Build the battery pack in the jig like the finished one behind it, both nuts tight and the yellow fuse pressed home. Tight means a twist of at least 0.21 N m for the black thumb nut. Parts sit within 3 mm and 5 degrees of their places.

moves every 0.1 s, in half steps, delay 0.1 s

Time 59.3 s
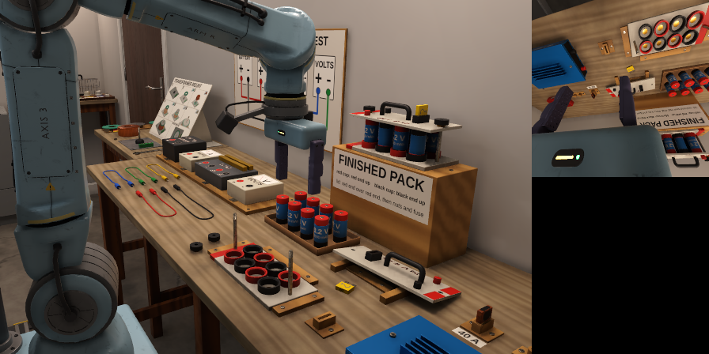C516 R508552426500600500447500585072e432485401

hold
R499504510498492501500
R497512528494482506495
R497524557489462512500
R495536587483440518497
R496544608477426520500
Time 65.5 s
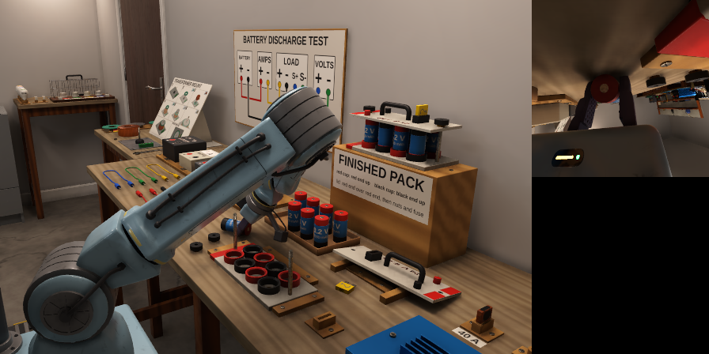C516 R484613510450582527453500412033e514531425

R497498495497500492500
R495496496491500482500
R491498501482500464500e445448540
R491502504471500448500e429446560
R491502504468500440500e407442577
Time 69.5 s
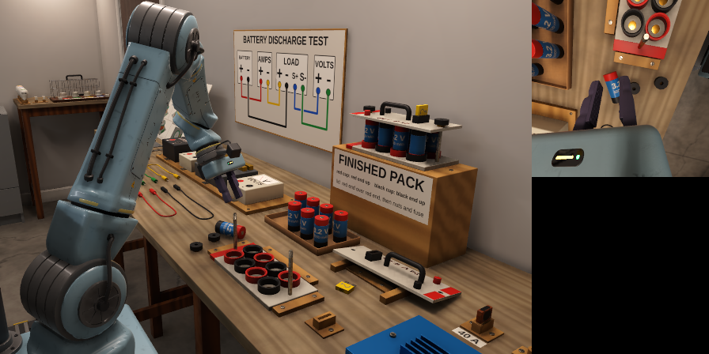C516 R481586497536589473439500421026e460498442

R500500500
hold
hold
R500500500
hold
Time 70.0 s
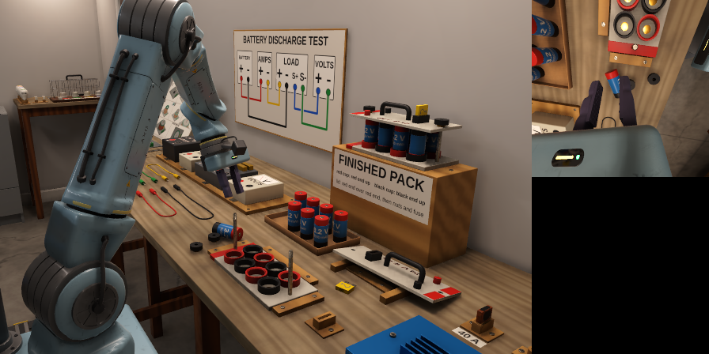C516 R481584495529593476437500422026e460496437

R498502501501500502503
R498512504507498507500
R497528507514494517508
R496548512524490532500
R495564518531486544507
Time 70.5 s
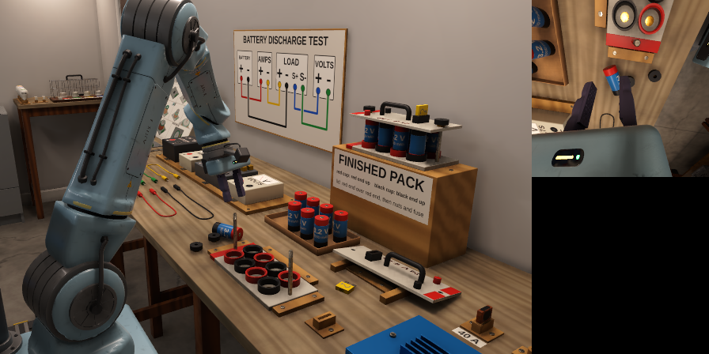C516 R481588497521596484439500420035e461496436

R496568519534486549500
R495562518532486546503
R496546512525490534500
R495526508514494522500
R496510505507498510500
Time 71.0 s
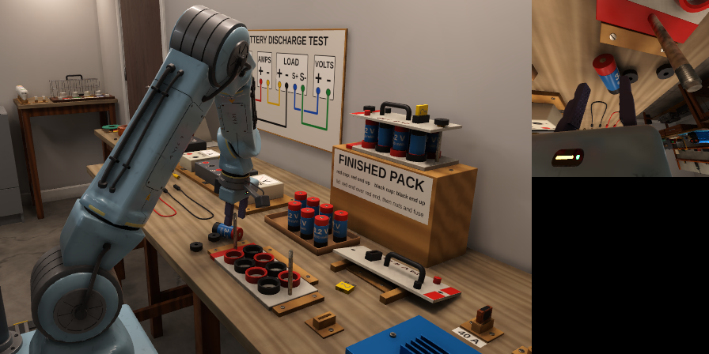C516 R479603501485598510449500414044e480502432

hold
hold
hold
R500512500
R499524498
R499534498
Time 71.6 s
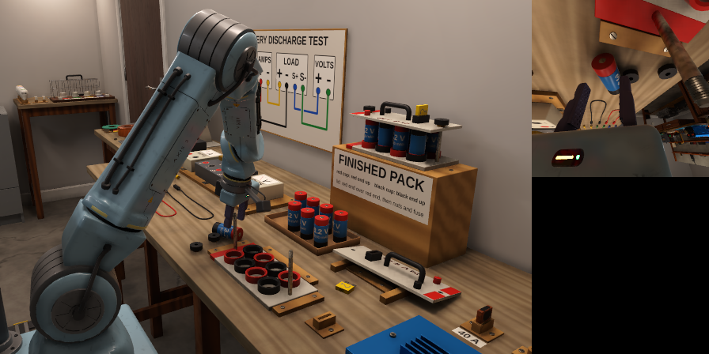C516 R479605501482598511449501414044e483504431

R500536500
R502530503
R501518504500500500481
R501508504
R503502505
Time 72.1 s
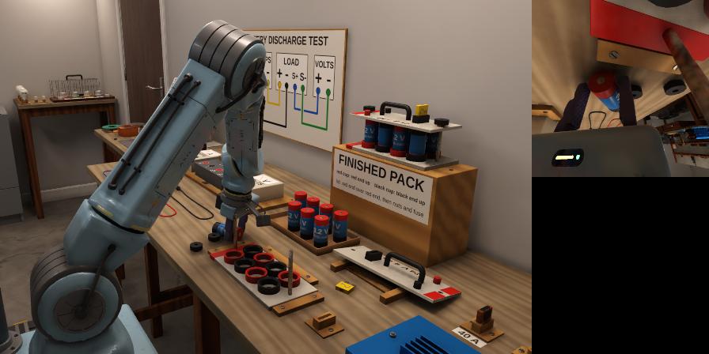C516 R479613501482598511449500414044e486508435

R504500502
hold
hold
hold
R500500500500500500490
hold
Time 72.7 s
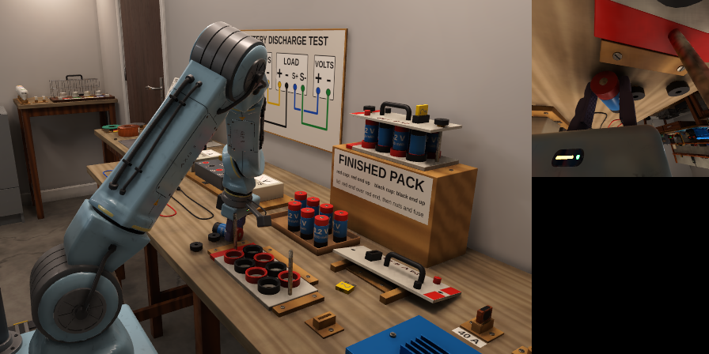C516 R480613502482598511449500414031e487508436

hold
R500496500
R500488500
R500478500
R501472502
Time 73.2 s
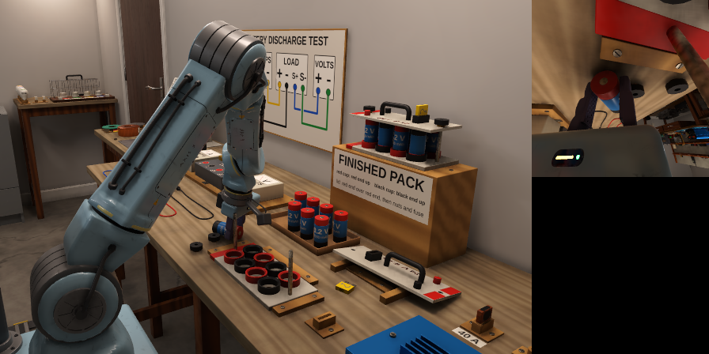C516 R480611502482598511449500414031e486508435

R509474513500498500500
R517482527500496500500
R523502535498494501500
R521516532500494500500
R513520520
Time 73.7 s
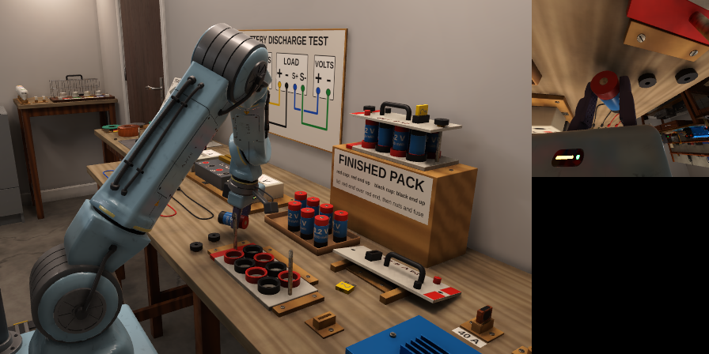C516 R483608508481598510452500412031e487509436

R504516507
R500510500
R499506498
R500502500
hold
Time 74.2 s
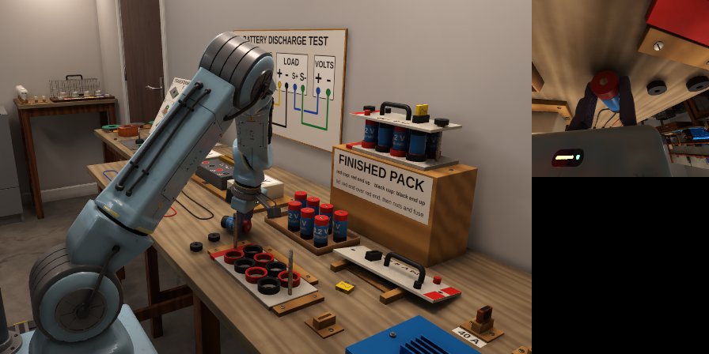C516 R484612509482598510453500412031e489512439

R500500500
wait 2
R500502500
R500506500
R500508500
R500506500500500500513
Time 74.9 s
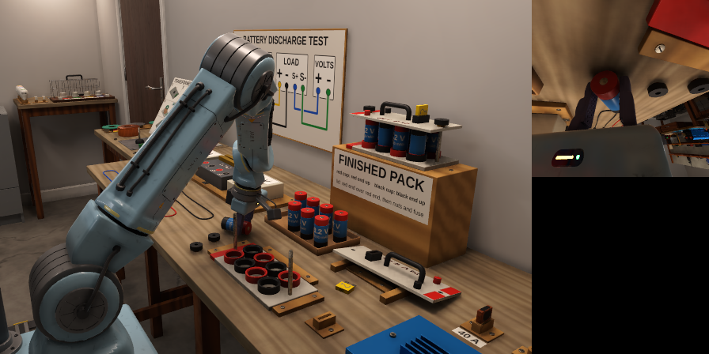C516 R484613509482598510453500412031e490512440

R499502498
R498500497
R497498495496500493500
R493496497490500485500
R489498502479500464500e445486540
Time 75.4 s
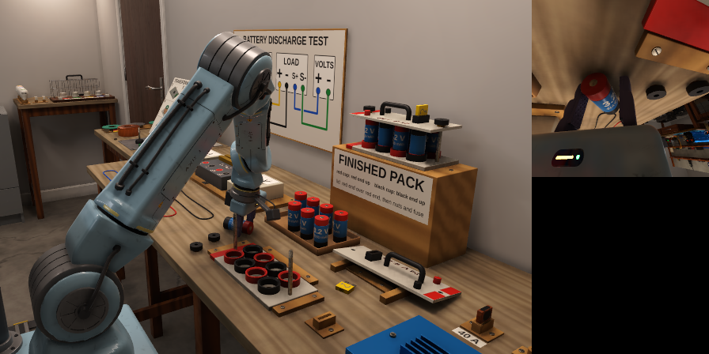C516 R484613509485599508453500412044e489512440

R489500505470498443500e433494563
R487498509466498436500e435506573
R488498508467500438500e435516576
R488498508470500439500e425522580
R487496509468500437500
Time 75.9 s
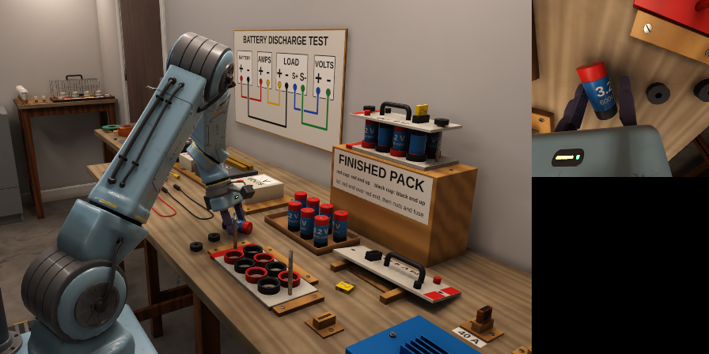C516 R481613510534592481453499412044e473512456

R487494509467500438500
R487496509469498446500
R489496505478498459500
R494498502488500474500
R498500501495500489500
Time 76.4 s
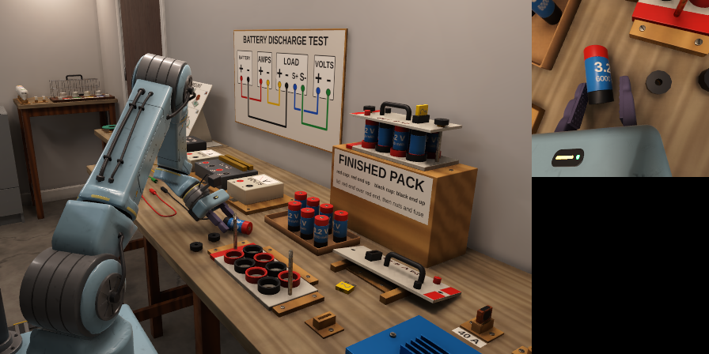C516 R478612512570560462453500412044e452521475

hold
hold
R503504508
R506506517498498501482
R507504514
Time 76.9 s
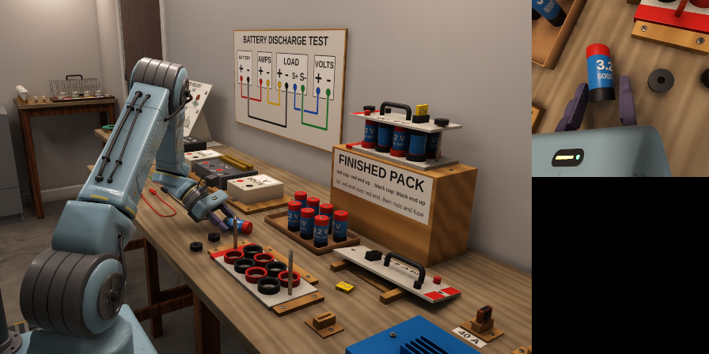C516 R478612513572558462453500412044e450522477

R504502507500500500500
hold
hold
hold
hold
R500494500500500500490
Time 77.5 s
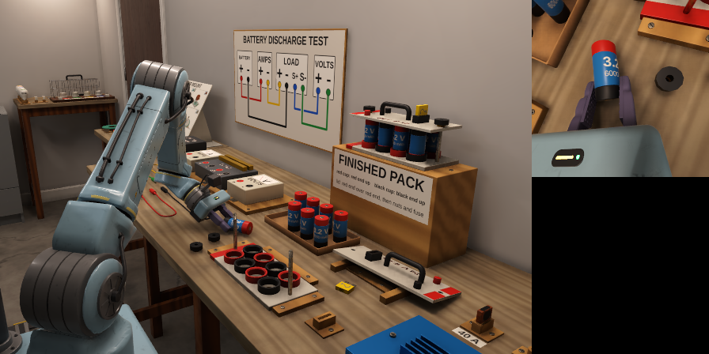C516 R479613514572558462453500412031e450524478

R500486500
R501472497501500502500
R502458492504502507500
R503438472511508521500
R506426451520514535500
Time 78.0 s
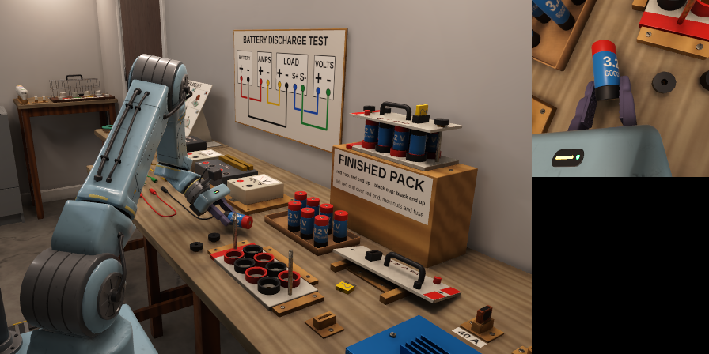C516 R479607514571560462453500412030e450519475

R509420437528518544500
R508422432532520549500
R510424431534522549500
R508428432538522547500
R508432435537520545500
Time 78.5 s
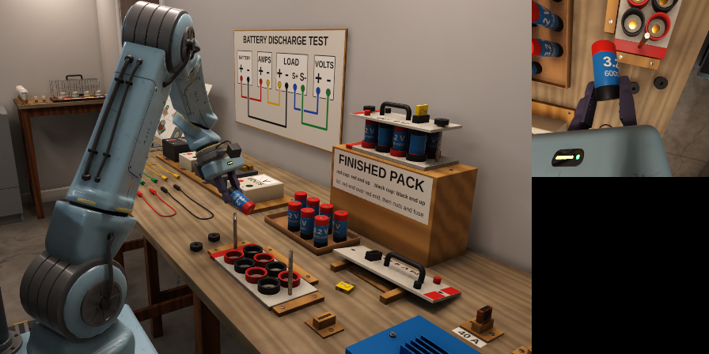C516 R481587498535590473440500420030e458498442

R509446437537520543500
R510466439538520540500
R510480439540518539500
R509506441541518538500
R509536444542518535500
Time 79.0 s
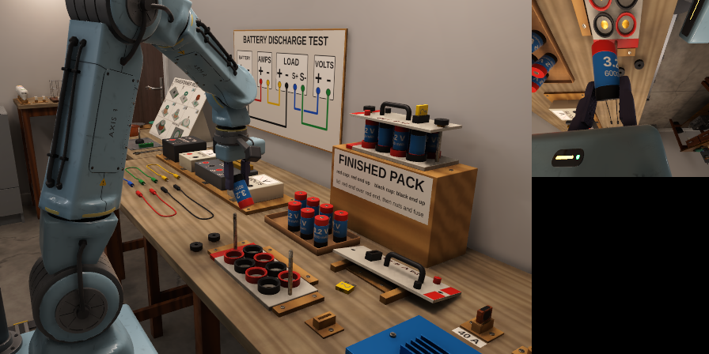C516 R483575481495600505426500432030e450487414

R512554445540518531500
R512562442540518529500
R509566449538516525500
R508558464526512519500
R503542483513506508500
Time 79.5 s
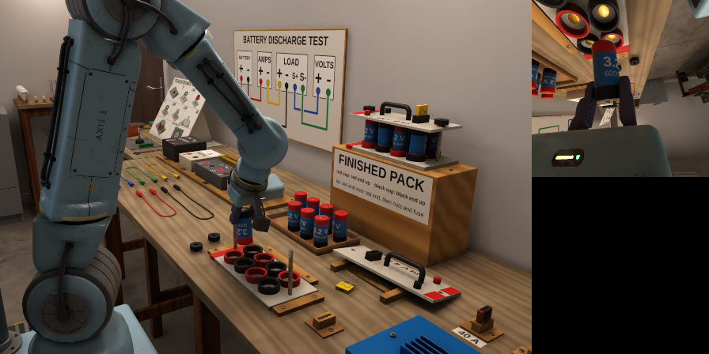C516 R486589466472586543416500445030e455488408

R499524496
R500514500
hold
hold
hold
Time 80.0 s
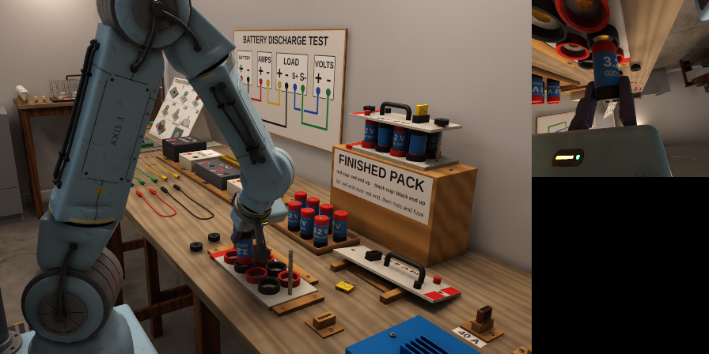C516 R487596463470582548415500447030e462490407

R500500500
R498504501
R498508501
R500510500
R500510500
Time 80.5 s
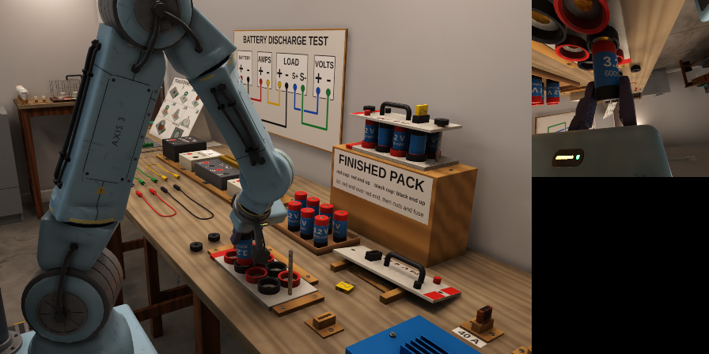C516 R486597464470582548415500447030e463490407

R500512500
R500512500
R500510500
R500508500
R500506500
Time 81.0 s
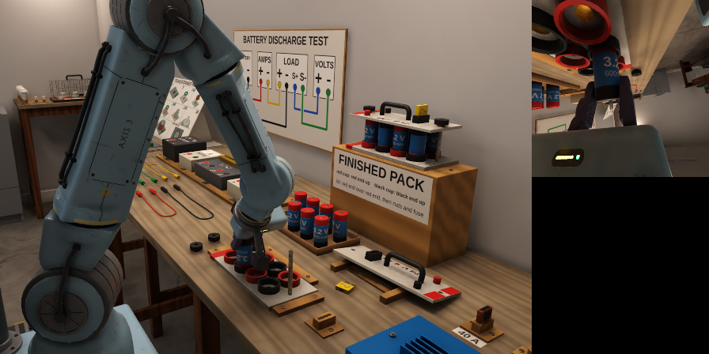C516 R486600464470582548415500447030e467491408

hold
hold
R497502499500500500510
R496502498500500500507
hold
hold
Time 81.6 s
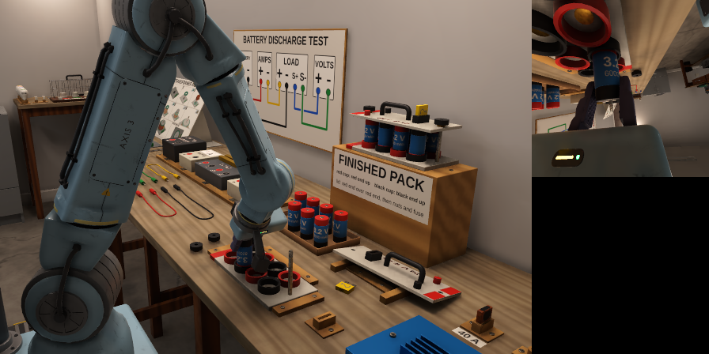C516 R486600463470582549415500447030e467491408

R497502499
hold
hold
hold
R500490500
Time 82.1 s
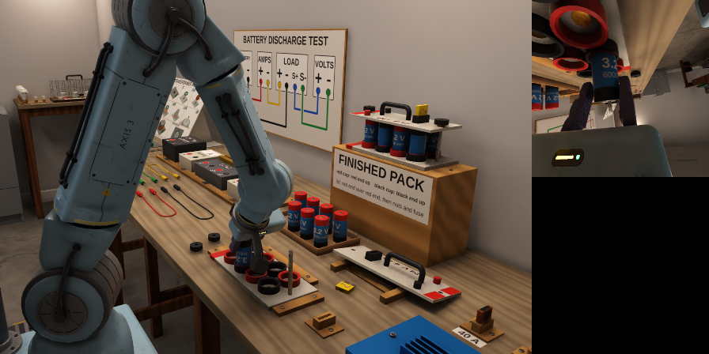C516 R486601463470582549415500447038e467491408

R500480500
R501464502497498499500
R504454507493496497500
R514458522483490489500
R526472536471482481503
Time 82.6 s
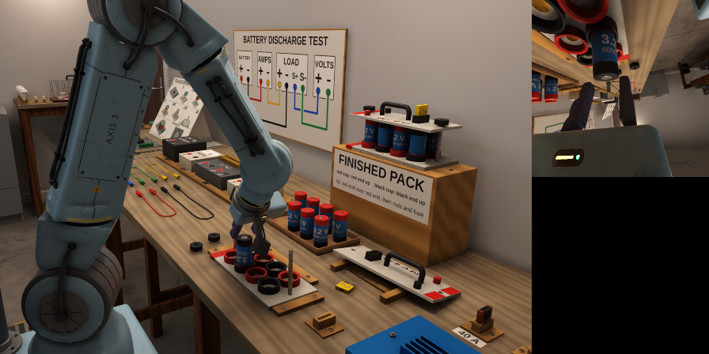C516 R486592464470584545416499445038e460489407

R534486549463476472500
R535498554462474467500
R537502557462474463500
R543504558461472459500
R544504560463472457500
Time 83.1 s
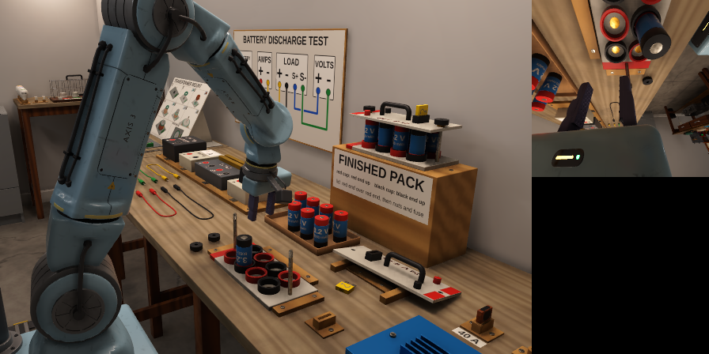C516 R496590478491599508431500428041e461491418

R546504563462470453500
R548504567463468447500
R550504573465466442503
R554504579466466436500
R556502583468464433500
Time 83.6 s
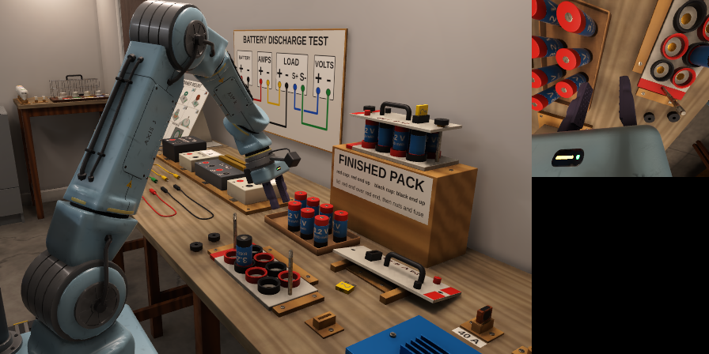C516 R509591497540590480454500411043e464499441

R552502576474466438500
R541504559483472449500
R526506536489482464500
R511508517494490483500
R505508504
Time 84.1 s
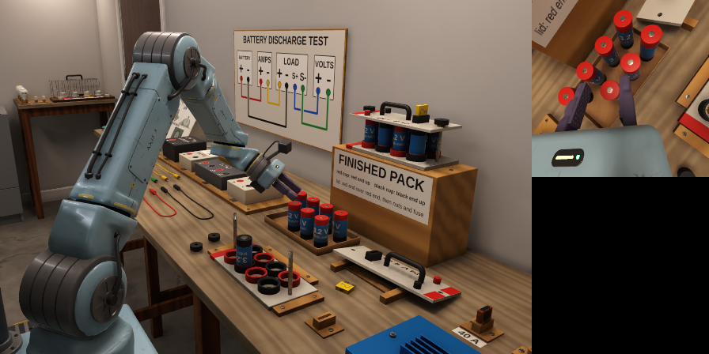C516 R519591513579558481477500403044e458510462

R502506499
hold
R501502497
hold
hold
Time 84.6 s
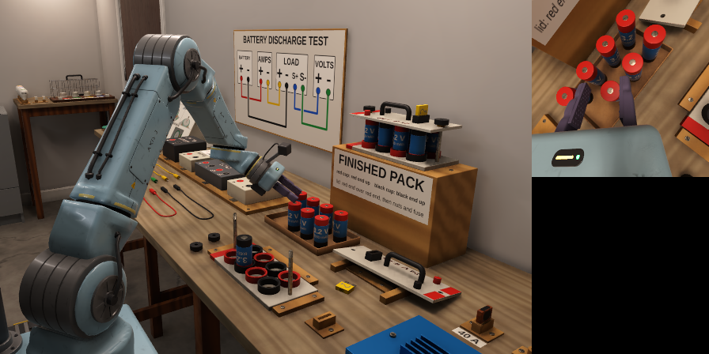C516 R519592513580558482478500403044e458510463

R500512500
R501524497
R501536497
R499540498
R499534503
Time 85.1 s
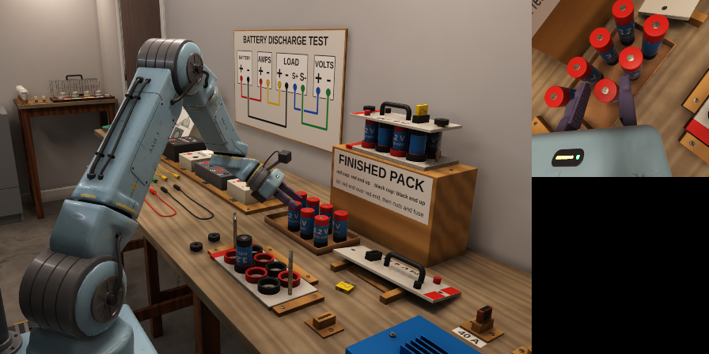C516 R519598512579558482478500403044e459512465

R501520504500500500482
R502508506
hold
R501500502
hold
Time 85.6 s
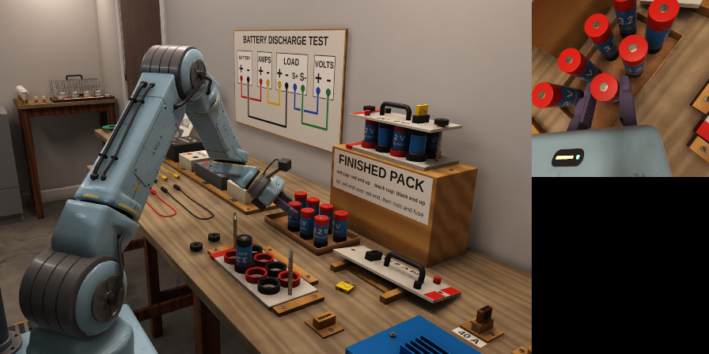C516 R519602513579558482478500403031e459515468

hold
R500500500500500500490
hold
R500494500
R500484500
R498468501501502502500
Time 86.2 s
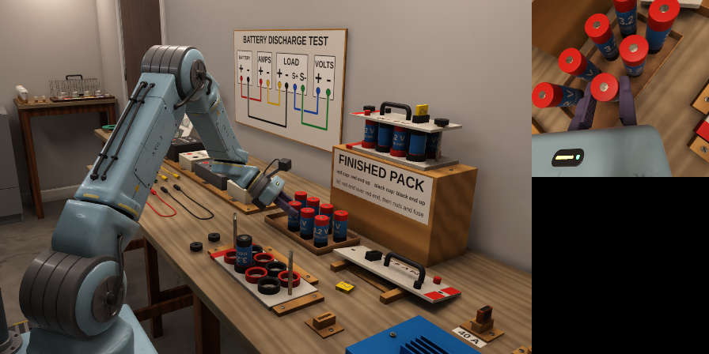C516 R520602513579558481478500403031e459515468

R494460499503502508500
R482468495507504529500
R470480494514508551500
R460498490520512568500e554474436
R452512488524514577500e569484434
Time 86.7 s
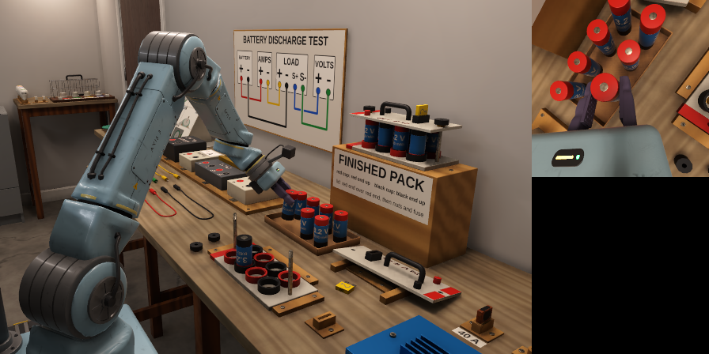C516 R516594513566573482474500403031e462509459

R447524489529516584500
R444532491532516586500
R446538490533516584500
R446540490535516582500
R451538491536514577500
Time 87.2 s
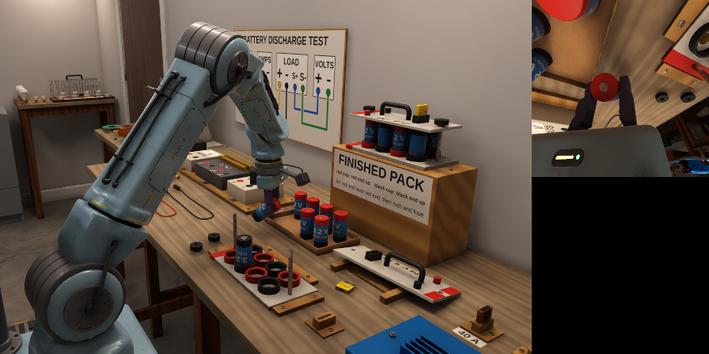C516 R502601510496600502462500408031e482508442

R460536493532512567500
R471530495523510547500
R482524498514506525500
R492518498505502511500
R499514498
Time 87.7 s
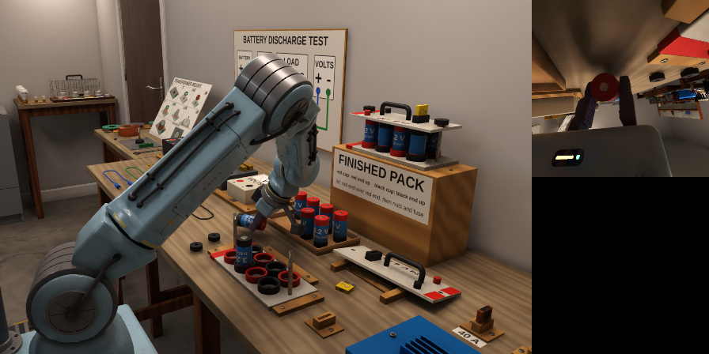C516 R493609508451583527453500412031e504520429

R500508500501500502500
R500502500
hold
hold
R500502500
R500506500
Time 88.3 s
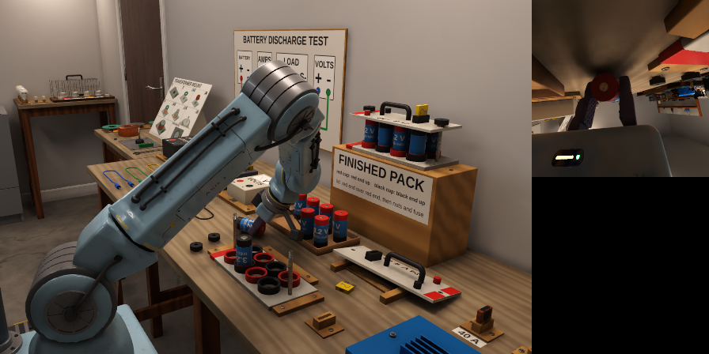C516 R492611508449582527453500412031e506522429

R500508500
R499508498500500500513
R499506498
R498502497499500498500
R497498495496500493500
